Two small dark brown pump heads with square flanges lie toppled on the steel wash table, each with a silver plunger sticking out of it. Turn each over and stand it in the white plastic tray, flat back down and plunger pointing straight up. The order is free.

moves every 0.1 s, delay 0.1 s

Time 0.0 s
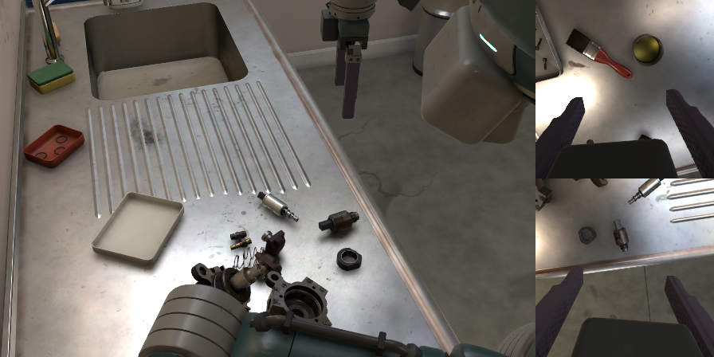C541 R529635449500600500496500600080e572586483 L489643304500600500497500600080e543581295

hold
R496500496500498499500
R491501491500494498495e482502496
R484502484500489496500e470503491
R479502480500485495496e461504485
R474502475501483494500e456505479
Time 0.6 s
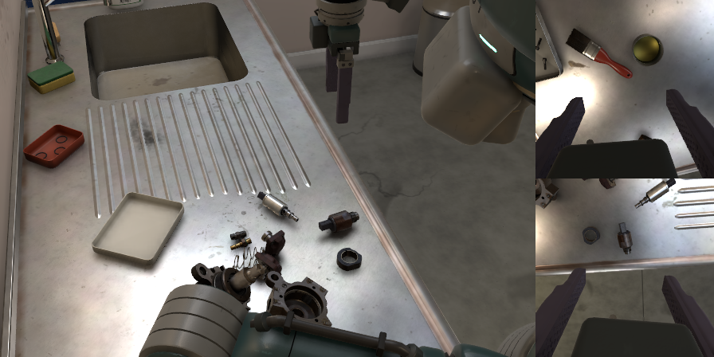C541 R525636445504600501487500599071e566587481 L489643304500600500497500600080e543582294

R471503473501481494497e453502475
R470502472502480494500e454497472
R471502473503480494496e456493470
R470502472503480494500e458489467
R470502473503480495500e461486465
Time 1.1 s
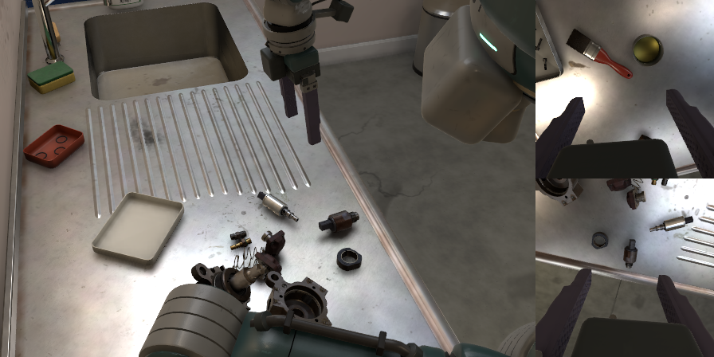C541 R509637430515599508453500588064e539586465 L489643304500600500497500600080e543581294

R472502475503482496500e466484466
R475502477503484496496e472484467
R480502482502487497500e479487471
R485502486502490498500e486490476
R491501492501494499500e492494485
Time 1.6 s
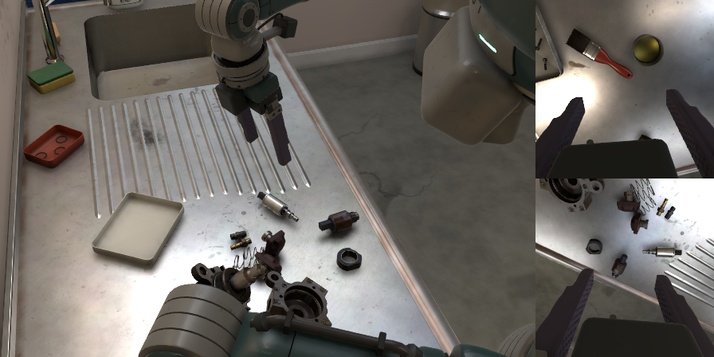C541 R498638420519597517432500573060e526579449 L489643304500600500497500600080e543582294

R496500496501497500500
R499500499
hold
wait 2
R500501500
R500503500e500503501 Le500502499
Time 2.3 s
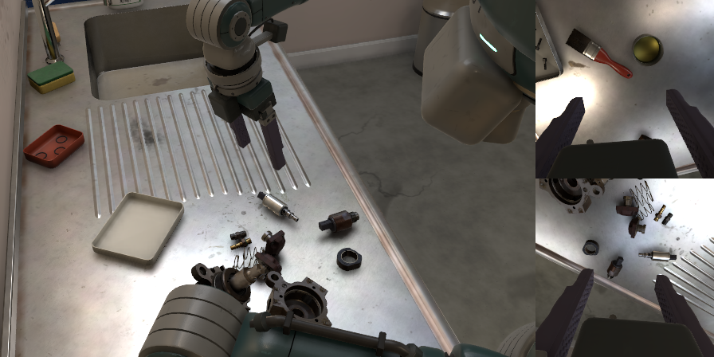C541 R497638419518597519430500571060e525578447 L489643304500600500497500600080e543581295

R500506500e500506501 L500499500
R500508500e500508501 Le500506498
R500510500e500510500 Le500507498
R500513500e500513500 Le499508498
R500515500e500515500 Le499509497
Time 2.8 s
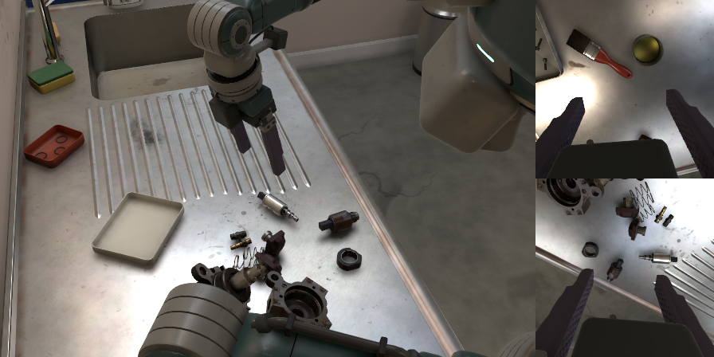C541 R497642419518597519430500571060e525581447 L489643304500600500497500600080e543584294

R500517500e500517500 Le499511497
R500518500e500518500 Le498512498
R500519500e500520500 Le498513498
R500521500e500522500 Le498513498
R500523500e500523500 Le497514498
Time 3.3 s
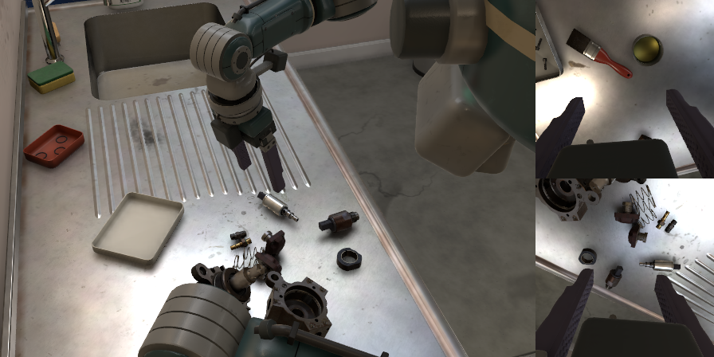C541 R497651419518597519430500571060e525592447 L489643304500600500497500600080e543590292

R500524500e500523500 Le497514498
R500524500e500523500 Le496514499
R500524500e500524500 Le496514499
R500525500e500525500 Le496515500
R500525500e500525500 Le496514500
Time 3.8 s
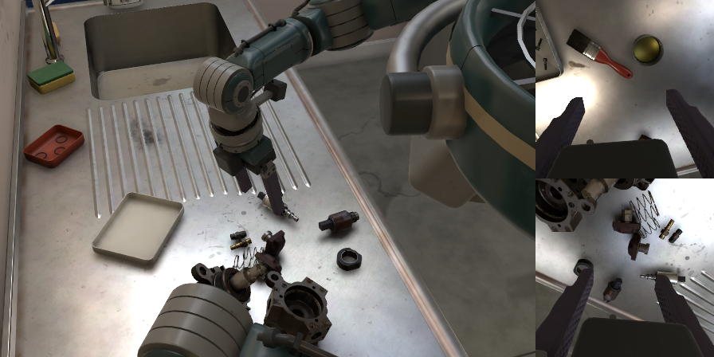C541 R497662419518597519430500571060e525601447 L489643304500600500497500600080e541596292

R500525500e500524500 Le495514501
R500524500e500524500 Le495513501
R500523500e500523500 Le495513501
R500522500e500523500 Le496509500
R500521500e500522501 Le497506498
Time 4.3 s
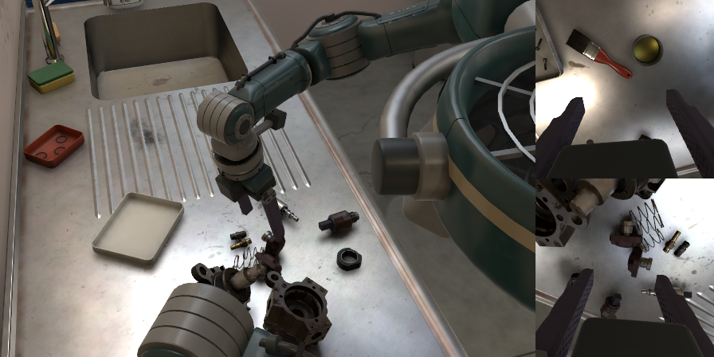C541 R497675419518597519430500571060e525615447 L489643304500600500497500600080e539604292

R500520500e500522501 Le498504498
R500518500e500520501 Le498503498
R500516500e500517500 Le499502499
R500514500e500514500 Le499501499
R500513500e500512500 L500501500e500501499
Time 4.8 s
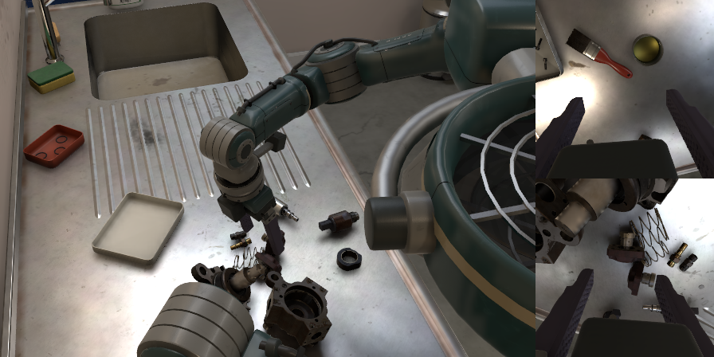C541 R497684419518597519430500571060e525624447 L489643304500600500497500600080e538605291

R500511500e500510500 Le500501500
R500508500e500508500
R500505500e500505500
hold
hold
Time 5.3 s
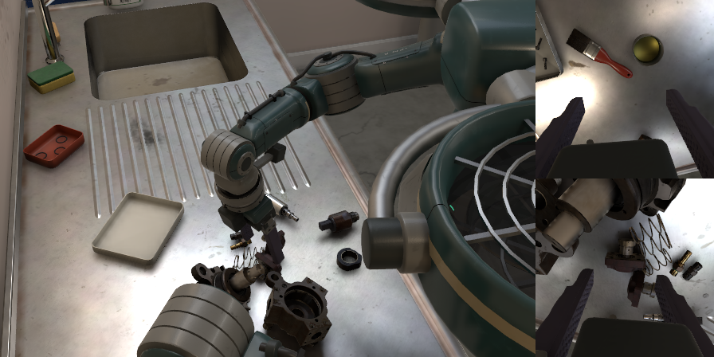C541 R497688419518597519430500571060e525628447 L489643304500600500496500600080e538606291

R501510502
R502519503
R503523503500499500500
R503520503
R503516503
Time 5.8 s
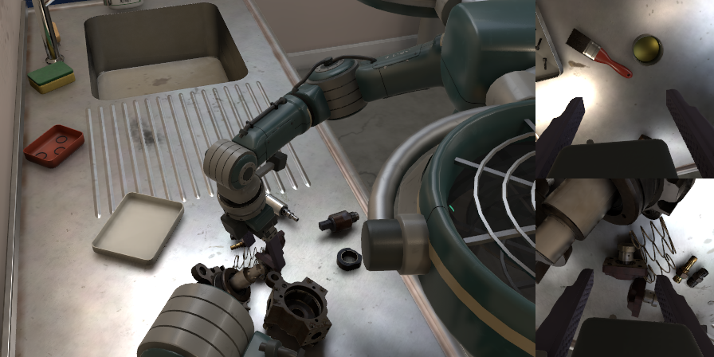C541 R498693420518596519430500571060e526630447 L489643304500600500497500600080e538606291

R502512503
R501508502
R500505501
R500502500
hold
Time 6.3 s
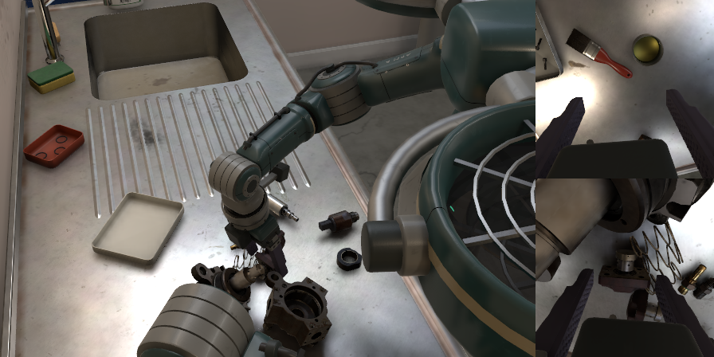C541 R499699421518597519429500571060e527632448 L489643304500600500497500600080e538606291

R500500499500500500479
R500500500
hold
hold
hold
hold
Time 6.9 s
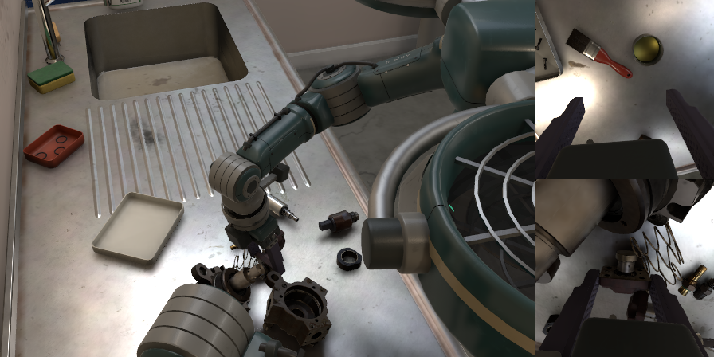C541 R499699421518597519429500571048e528632448 L489643304500600500497500600080e538606291

hold
R499496499
R499491499
R498485497
R497481497
R497479497
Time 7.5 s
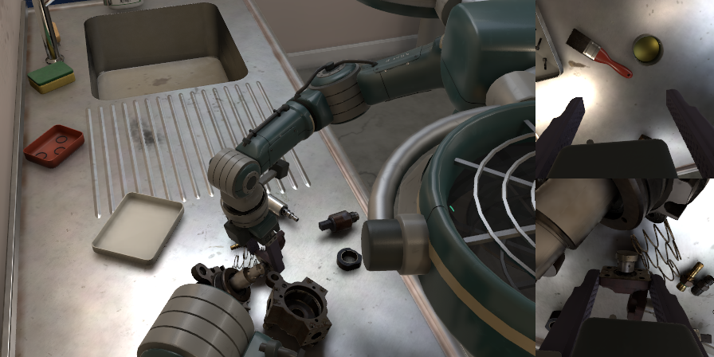C541 R498696421518597519429500571048e527631448 L489643304500600500497500600080e538606291

R497482498
R498489499
R499495499
hold
hold
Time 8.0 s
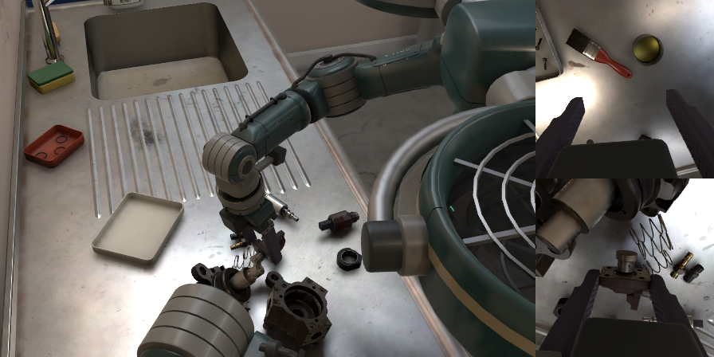C541 R497689420518597519429500571048e526628448 L489643304500600500497500600080e538606291

hold
R492498504498502502500
R483496509496505504500
R477495512494509506500
R476495512493511508500
R476495512492513510500
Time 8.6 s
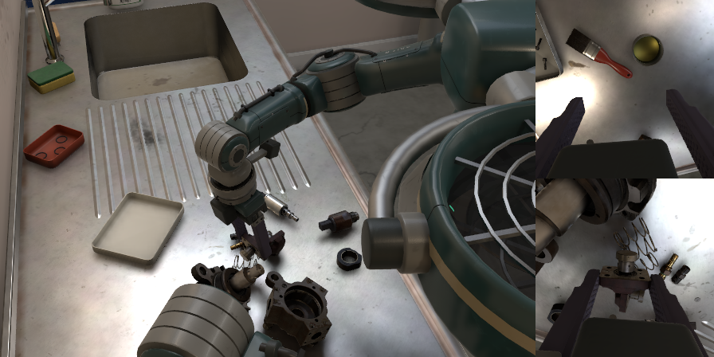C541 R491688423514598512435500576048e526627451 L489643304500600500497500600080e538606291

R474495514492514512500
R473496514492514513500
R472496514493514513500
R472496514493514513500
R472496514494515514500
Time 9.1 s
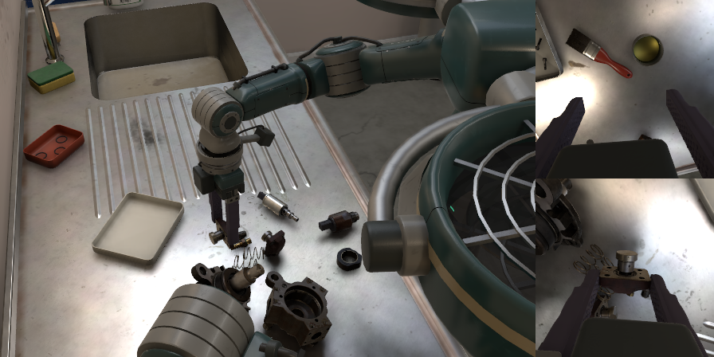C541 R478686429495600497454500589048e530627459 L489643304500600500497500600080e538606291

R472496514495514514500
R472497514495515514500
R472498515496514514500
R472498515497514515500
R472499515497514515500
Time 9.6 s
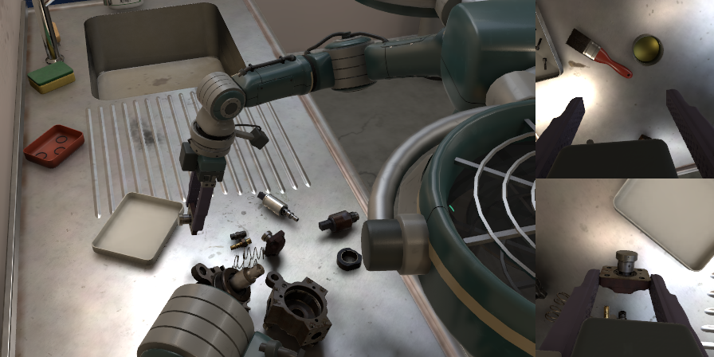C541 R466685436473596493475500597048e533628463 L489643304500600500497500600080e538606291

R472500515498514515500
R472501515499514515500
R472502514499515515500
R473504514500515515500
R473505514501514515500e498507492
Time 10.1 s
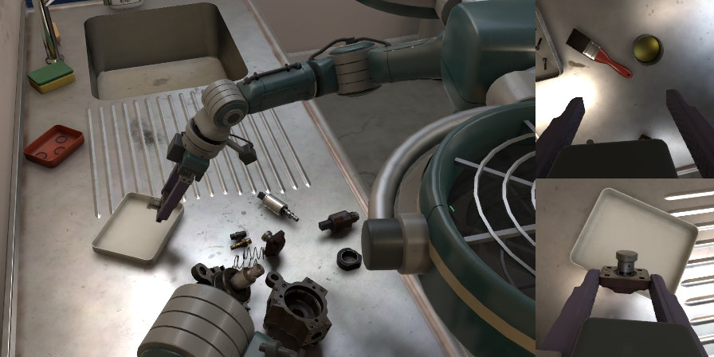C541 R452685443449586500499500600048e535631463 L489643304500600500497500600080e538606291

R474508514502514515500e496508487
R475510514502514515500
R480512511503513513500
R483513509503511511500
R487515506502508508500
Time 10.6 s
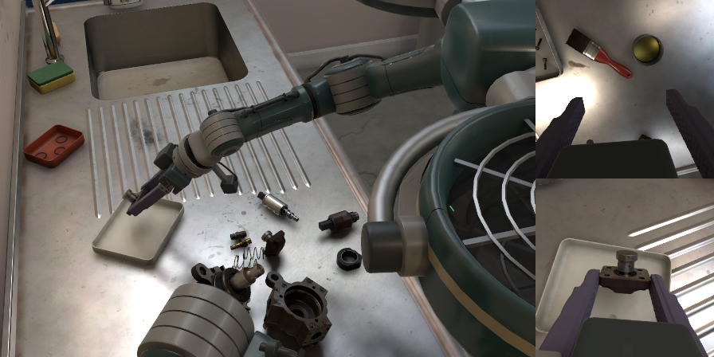C541 R440690450431571516523500597048e533635456 L489643304500600500497500600080e538606291

R491517504502505506500
R495515503
R497512501
R498508501
R499506500
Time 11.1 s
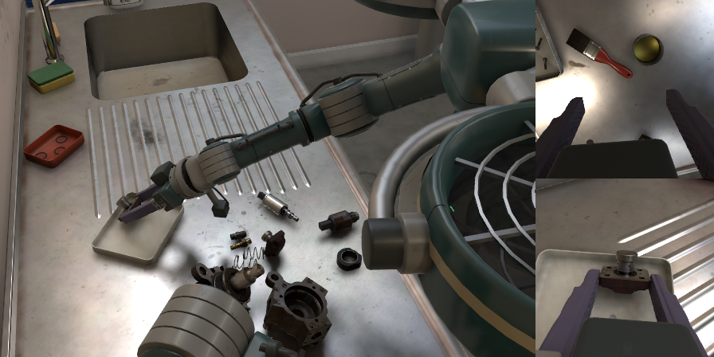C541 R436697452427564524531500595048e530637445 L489643304500600500497500600080e538606291

hold
hold
hold
R502503500499501499508
R503504499
R505505499
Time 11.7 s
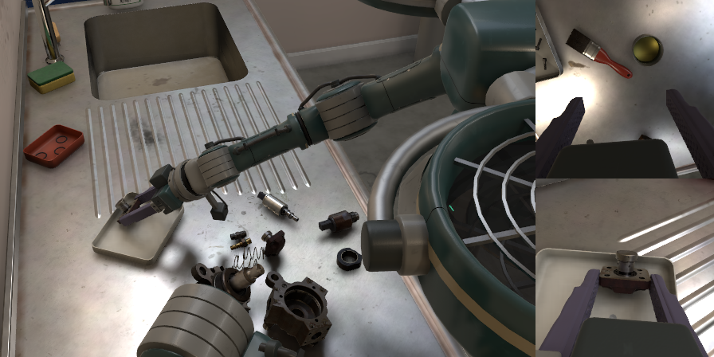C541 R435698452427564524531500595048e530637444 L489643304500600500497500600080e538606291

R507506498500500499500
R507507498500500499508
R506506499
R505505499
R505505499
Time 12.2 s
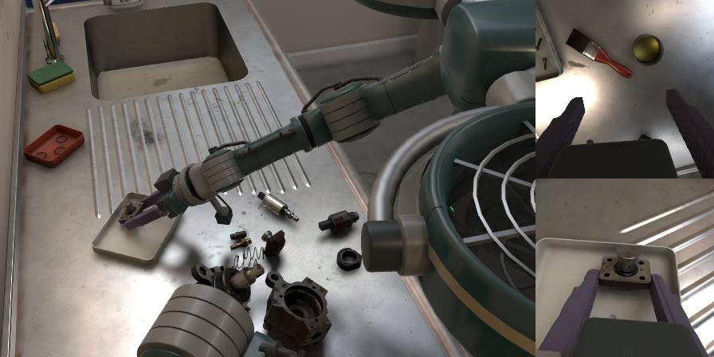C541 R438700451427564524531500595048e532640446 L489643304500600500497500600080e538606291

R505505499
R504504499
hold
R501502500
hold
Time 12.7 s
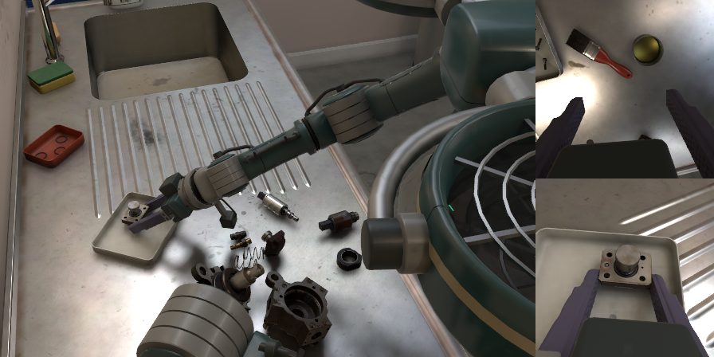C541 R439702451427564524531500595048e533641446 L489643304500600500497500600080e538606291

hold
R500500500500500500500
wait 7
R500500500500500500510
R500500500500500500508
hold
hold
hold
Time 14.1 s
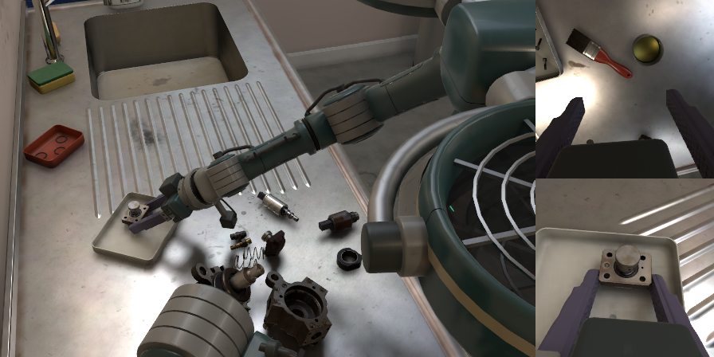C541 R439702451427564524531500595056e533640446 L489643304500600500497500600080e538606291

R503494499
R507483498
R511475498498501496500
R514471497496503491500
R517473496494505485500
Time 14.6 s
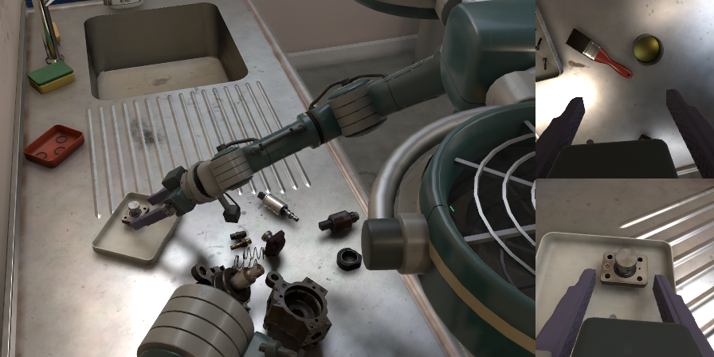C541 R442695450429567524532500595056e535639454 L489643304500600500497500600080e538606291

R519476495494506482497
R520480494493507481500
R522482493492507481500
R524484493491507481500
R526487493491507481500
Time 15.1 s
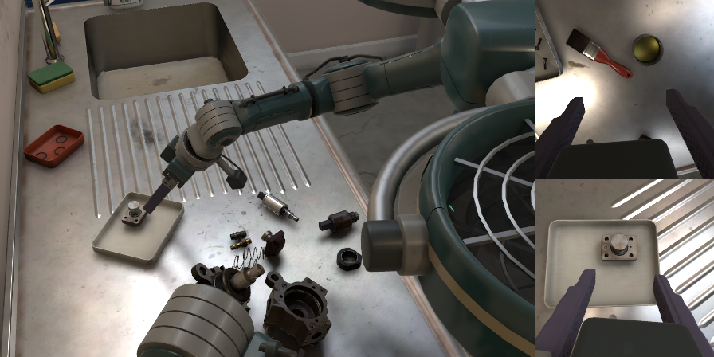C541 R451685448451584522541500591056e532633456 L489643304500600500497500600080e538606291

R527489493490507481500
R528492493490507481500
R529494493490507482500
R529496492489507482497
R529498492489507483500
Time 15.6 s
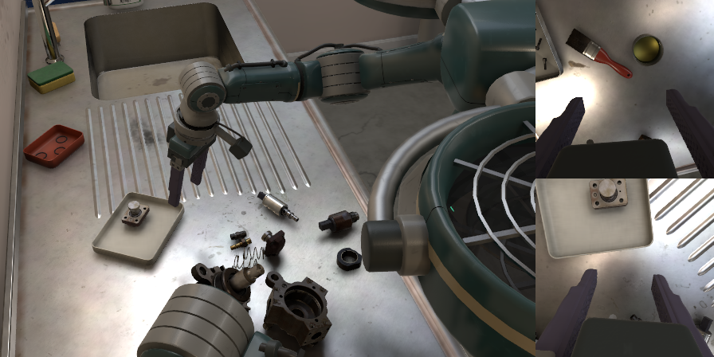C541 R464680445482598511551500586053e528628454 L489643304500600500497500600080e538606291

R529500493489507483500
R530502493489507483500
R529503493488507483500
R528505492487507484500
R528506492487507484497
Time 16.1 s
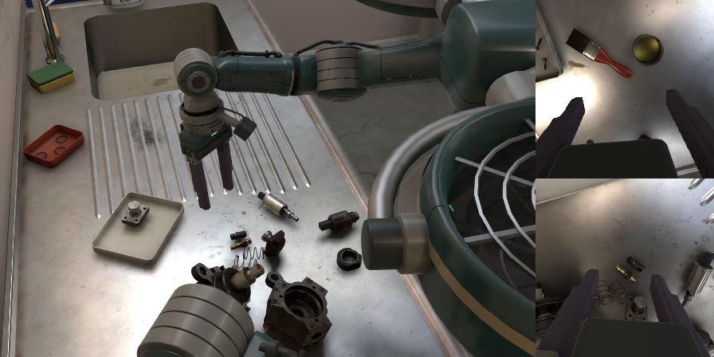C541 R480680441513599490562500578050e527627454 L489643304500600500497500600080e538606291

R528508493487507484496
R527509493487507485500
R525509493488506487500
R522509493489506489500
R519509494491504491500
